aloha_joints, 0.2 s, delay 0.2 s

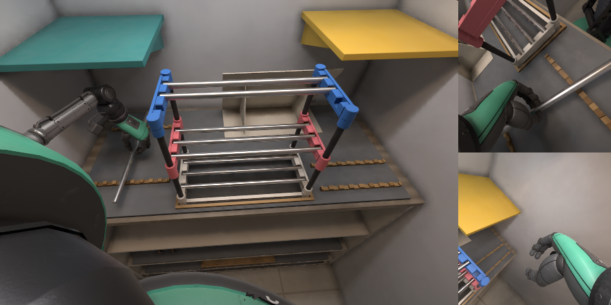R joints 141 19 -110 85 -85 104 -83, 481 -99 573, 6 -7 -100, 70 -71 9, 27, tips 15 26 124, 23 67 125, 6 68 125, -10 40 66, -21 39 60. L joints 5 60 -3 73 74 -78 -79, 370 553 78, -13 37 -92, -44 81 39, 11, tips 15 -33 124, 24 -59 125, 7 -59 125, -10 -41 56, -22 -42 51. Torso joints 427. Base. Head 26 49. Camera 73 35 624, 59 29 -75, 44 -90 0
[0.087, 1.052, -0.053, 1.276, 1.296, -1.357, -1.372, 0.11, 0.015, -0.033, 0.124, 0.024, -0.059, 0.125, 0.007, -0.059, 0.125, -0.010, -0.041, 0.056, -0.022, -0.042, 0.051, 2.460, 0.333, -1.919, 1.477, -1.491, 1.809, -1.445, 0.28, 0.015, 0.026, 0.124, 0.023, 0.067, 0.125, 0.006, 0.068, 0.125, -0.010, 0.040, 0.066, -0.021, 0.039, 0.060, 0.427, 0.000, 0.000, 0.000, 0.451, 0.849]

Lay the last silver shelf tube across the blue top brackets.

[-0.557, 0.942, 0.586, 1.702, 1.317, -1.387, -1.461, 0.00, 0.016, -0.048, 0.120, 0.023, -0.052, 0.123, 0.006, -0.053, 0.123, -0.010, -0.043, 0.055, -0.021, -0.041, 0.052, 2.462, 0.333, -1.918, 1.478, -1.490, 1.810, -1.445, 0.28, 0.015, 0.025, 0.124, 0.023, 0.067, 0.125, 0.006, 0.068, 0.125, -0.010, 0.040, 0.067, -0.021, 0.039, 0.060, 0.426, 0.000, 0.000, 0.000, 0.451, 0.849]
